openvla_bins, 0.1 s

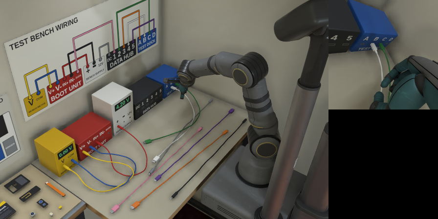R 77 -55 1565, -7 81 58, 16 -57 81, 4, tips 15 27 91, 15 51 92, 6 37 62. Base. Camera 995, 2 -80 -61

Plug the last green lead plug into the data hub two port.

118 142 114 128 112 116 13 128 128 128 128 128 128 128 128 128 128 128 128
